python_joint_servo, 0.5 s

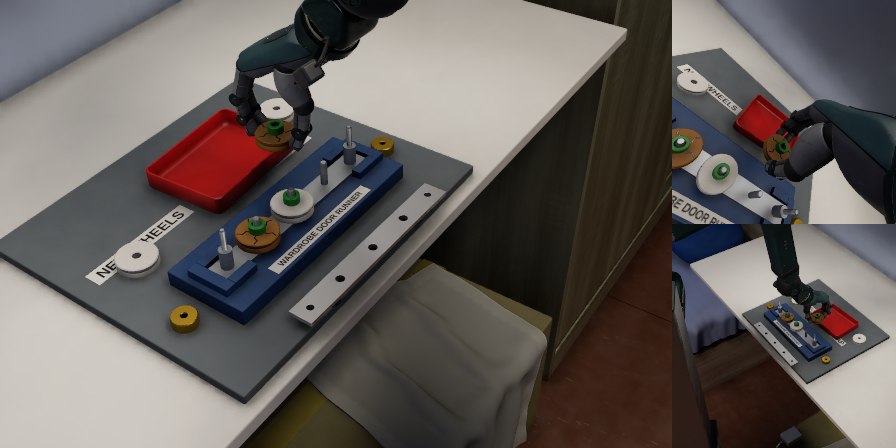R joints 65 72 99 -29 0, 301 -493 93, 1 -3 -100, 42 -91 3, 39, tips 15 20 124, 24 74 125, 7 75 125. Torso joints 937. Base. Camera 600 249 639, -34 -68 -65, -88 47 -3
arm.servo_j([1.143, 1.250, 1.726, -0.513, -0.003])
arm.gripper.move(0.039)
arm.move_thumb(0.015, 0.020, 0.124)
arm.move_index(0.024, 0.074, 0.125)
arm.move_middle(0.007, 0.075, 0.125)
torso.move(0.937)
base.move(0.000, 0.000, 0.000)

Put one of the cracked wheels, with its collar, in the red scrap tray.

arm.servo_j([1.113, 1.466, 1.307, -0.317, 0.002])
arm.gripper.move(0.024)
arm.move_thumb(0.016, 0.029, 0.123)
arm.move_index(0.024, 0.069, 0.124)
arm.move_middle(0.007, 0.071, 0.124)
